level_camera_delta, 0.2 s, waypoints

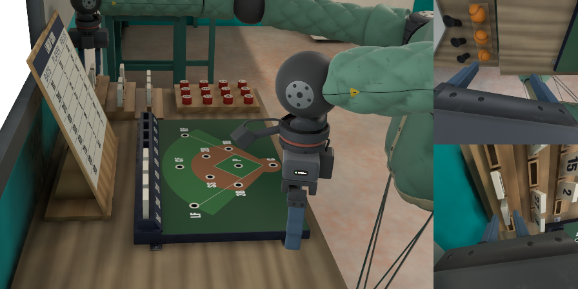R -351 592 1624, 0 100 0, 99 0 11, 31. L 132 477 710, 0 100 0, 13 0 99, 110. Base. Camera 1538, 2 45 89, 100 -4 0

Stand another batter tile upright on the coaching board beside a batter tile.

R499522501500500500500 L500500500 B500500500
